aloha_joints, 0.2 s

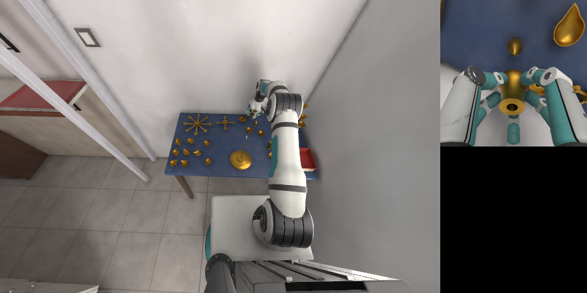R joints 6 64 56 4 52 -74, 801 -66 82, 15 4 -99, 41 91 10, 36, tips 0 -27 146, 27 -8 146, 15 20 146, -15 21 146, -26 -8 146. Torso joints 692. Base. Camera 16 185 846, 55 -1 -84, -1 -100 0
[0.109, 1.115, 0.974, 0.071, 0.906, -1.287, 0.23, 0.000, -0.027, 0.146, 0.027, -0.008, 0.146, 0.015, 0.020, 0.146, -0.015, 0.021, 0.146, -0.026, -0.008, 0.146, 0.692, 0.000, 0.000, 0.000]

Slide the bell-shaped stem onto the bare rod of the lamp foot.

[0.101, 0.949, 1.186, 0.081, 0.873, -1.348, 0.13, 0.000, -0.011, 0.138, 0.002, -0.001, 0.133, 0.000, 0.001, 0.132, -0.001, 0.001, 0.132, -0.001, -0.002, 0.132, 0.692, 0.000, 0.000, 0.000]
